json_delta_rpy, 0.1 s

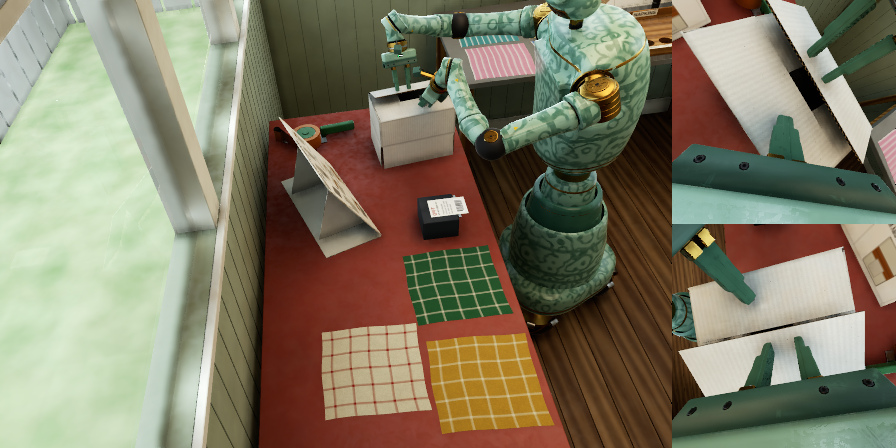R 581 -161 234, -6 41 -91, 99 17 1, 30. L 524 -78 214, 36 -47 -80, -57 -79 21, 0. Base. Camera 744 1640 1353, 6 -72 -70, -99 3 -11

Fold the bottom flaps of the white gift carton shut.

{"right": {"position": {"x": 0.0, "y": 0.2, "z": -2.9}}}
